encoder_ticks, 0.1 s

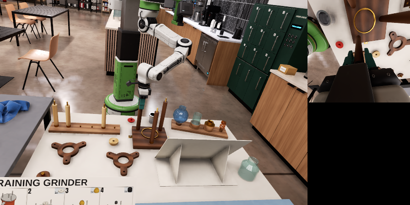R joints -25 81 108 86 -82 -71 -139, 792 -165 209, 0 0 -100, 97 -23 0, 35. Torso joints 531. Base. Camera 1796 -603 818, -79 41 -47, 39 91 15
1760,2971,3279,3022,1115,1237,461,35,531,0,0,2048

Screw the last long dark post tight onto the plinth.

1759,2971,3279,3022,1115,1237,461,0,531,0,0,2048
